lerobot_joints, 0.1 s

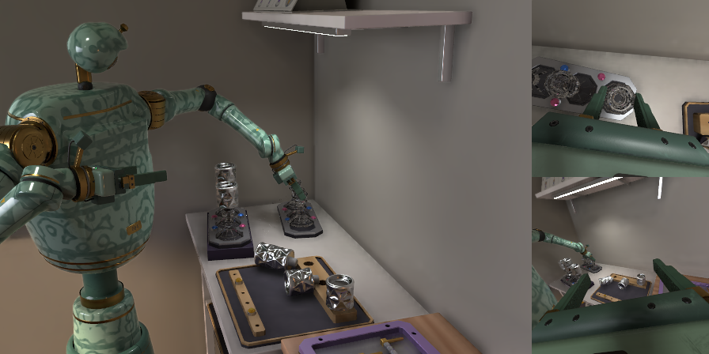R joints 9 55 16 124 -76 67 -66, 394 -238 459, 39 92 -9, 92 -38 12, 110. L joints 83 93 -112 99 64 -43 -109, 386 607 141, 46 26 -85, 50 -86 0, 47. Torso joints 449. Base. Camera 1095 -1107 784, -42 86 -30, 90 43 -3
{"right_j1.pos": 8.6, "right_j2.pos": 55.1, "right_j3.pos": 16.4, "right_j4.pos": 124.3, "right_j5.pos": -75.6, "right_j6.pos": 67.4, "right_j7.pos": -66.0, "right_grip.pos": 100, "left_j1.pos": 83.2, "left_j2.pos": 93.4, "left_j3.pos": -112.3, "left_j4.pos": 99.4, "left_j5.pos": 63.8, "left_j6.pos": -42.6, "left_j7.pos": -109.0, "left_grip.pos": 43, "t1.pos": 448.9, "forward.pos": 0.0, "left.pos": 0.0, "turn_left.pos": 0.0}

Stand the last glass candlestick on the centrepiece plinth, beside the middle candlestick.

{"right_j1.pos": 8.5, "right_j2.pos": 55.0, "right_j3.pos": 16.6, "right_j4.pos": 124.3, "right_j5.pos": -75.5, "right_j6.pos": 67.5, "right_j7.pos": -66.2, "right_grip.pos": 100, "left_j1.pos": 81.9, "left_j2.pos": 91.2, "left_j3.pos": -113.2, "left_j4.pos": 96.9, "left_j5.pos": 62.0, "left_j6.pos": -40.1, "left_j7.pos": -107.9, "left_grip.pos": 33, "t1.pos": 449.0, "forward.pos": -0.1, "left.pos": 0.0, "turn_left.pos": 0.0}
